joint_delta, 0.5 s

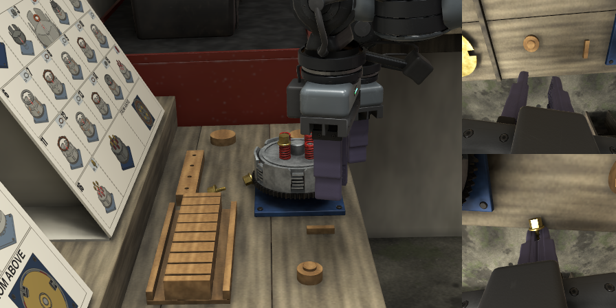R joints -21 0 -24 88 22 -68 -12, 246 -118 15, 0 0 -100, 24 -97 0, 4. L joints -19 3 -6 106 -17 -87 8, 310 199 119, -1 0 -100, -26 -97 0, 29. Torso joints 786. Base. Camera 374 922 468, 6 -92 -40, -100 -4 -5

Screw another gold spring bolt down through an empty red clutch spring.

R494517482538514471495496 B500500500
